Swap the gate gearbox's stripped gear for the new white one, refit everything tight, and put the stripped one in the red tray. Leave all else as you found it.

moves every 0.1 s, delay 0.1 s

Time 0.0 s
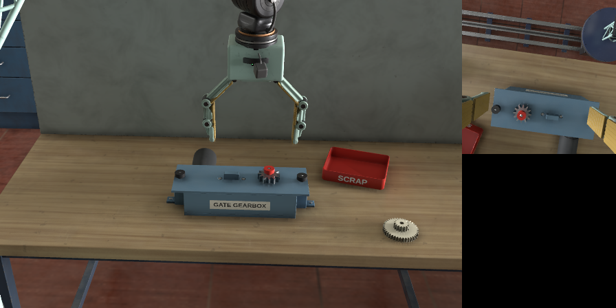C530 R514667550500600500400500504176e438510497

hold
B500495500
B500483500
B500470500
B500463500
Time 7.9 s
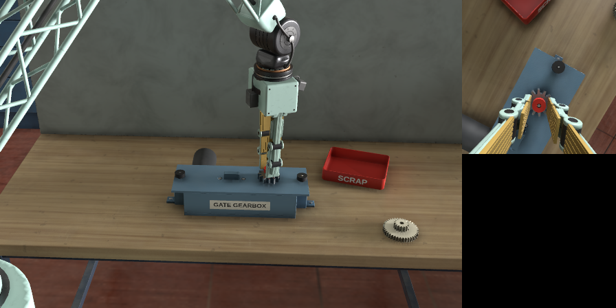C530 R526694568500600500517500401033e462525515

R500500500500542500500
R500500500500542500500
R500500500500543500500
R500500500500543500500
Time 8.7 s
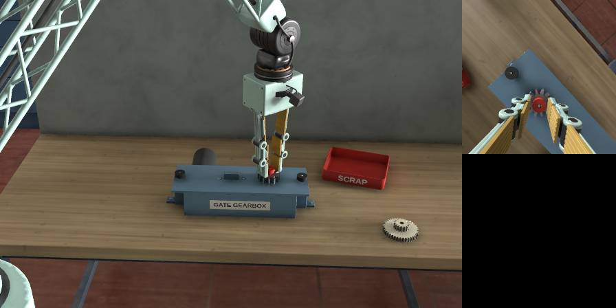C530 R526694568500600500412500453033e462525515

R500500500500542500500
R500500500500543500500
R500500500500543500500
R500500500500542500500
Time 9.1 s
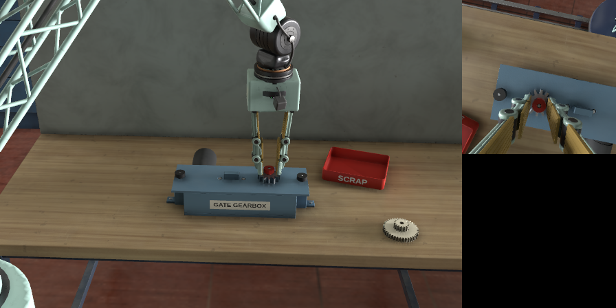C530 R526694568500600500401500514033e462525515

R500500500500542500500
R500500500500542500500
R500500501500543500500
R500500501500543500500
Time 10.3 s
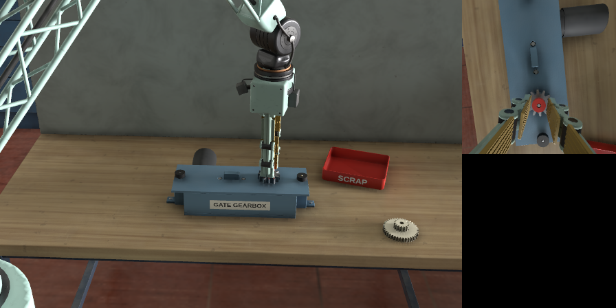C530 R526694568500600500543500590033e462525515

R500500500500543500500
R500500501500543500500
R500500500500542500500
R500500500500542500500
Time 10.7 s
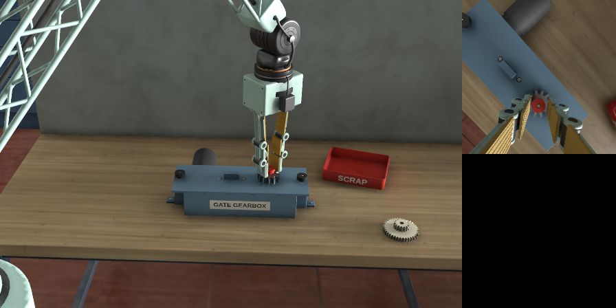C530 R526694568500600500588500548033e462525515

R500500500500542500500
R500500500500542500500
R500500500500541500500
R500500500500535500500
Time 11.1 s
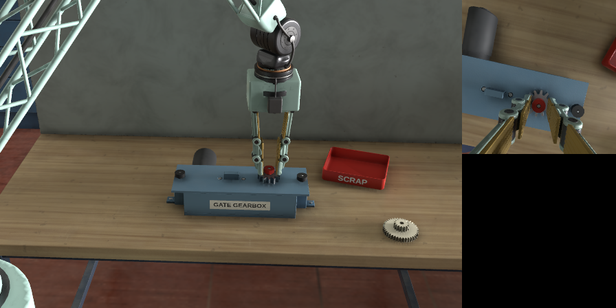C530 R526694568500600500599500488033e463525515

R500500500500526500500
R500500500500514500500
hold
hold
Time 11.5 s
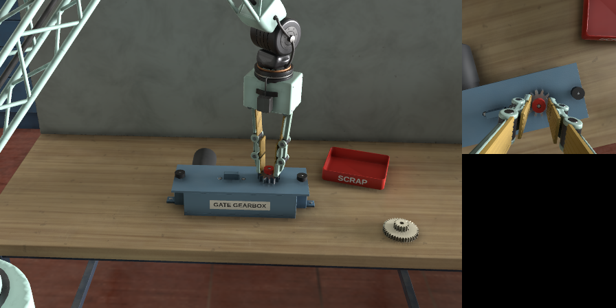C530 R526694568500600500590500457033e463525515

R500500500500500500485
hold
hold
hold
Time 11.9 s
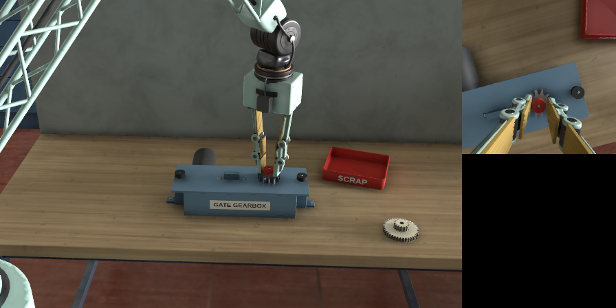C530 R526694568500600500590500457026e463525515

hold
hold
R500500500500498500490
R500500500500490500500
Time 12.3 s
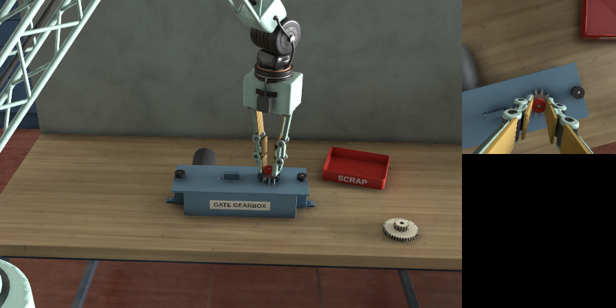C530 R526694568500600500591500460025e463525515

R500500500500480500500
R500500500500470500500
R500500500500462500500
R500500500500458500500
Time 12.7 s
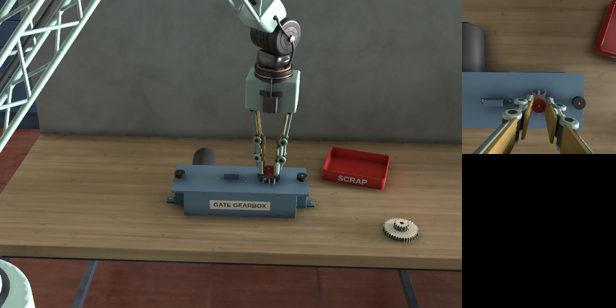C530 R526694568500600500600500506025e463525515

R500500500500458500500
R500500500500458500500
R500500500500457500500
R501500500500457500500
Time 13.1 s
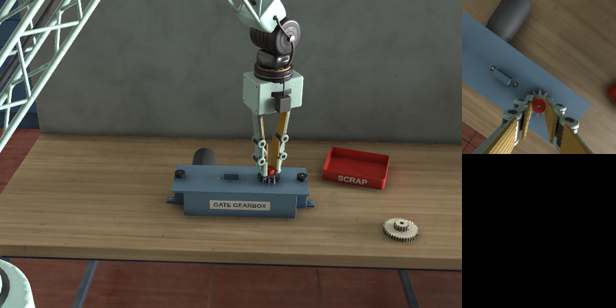C530 R525694568500600500582500557025e462525515

R501500500500458500500
R501500500500458500500
R501500500500457500500
R501500500500458500500
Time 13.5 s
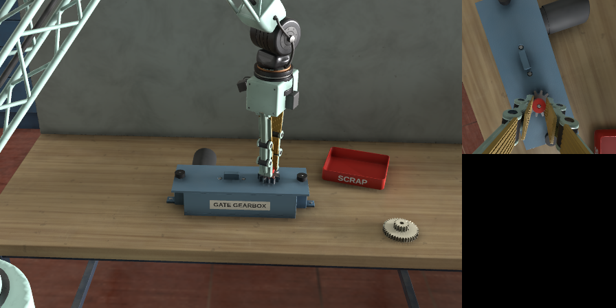C530 R525694568500600500533500594025e463525515

R501500500500458500500
R500500500500457500500
R500500500500457499500
R500500500500458500500
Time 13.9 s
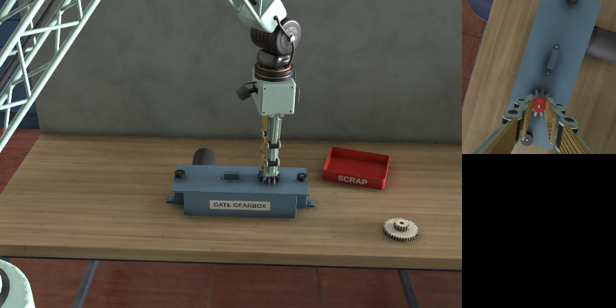C530 R526694568500600500472500596024e462525515

R501500500500458500500
R501500500500458500500
R500500500500457500500
R500500501500457500500
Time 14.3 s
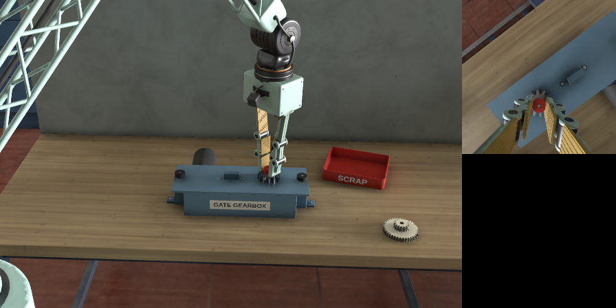C530 R526694568500600500421500562024e463525515

R500500501500458500500
R500500500500458500500
R500500500501458500500
R500500500500457500500
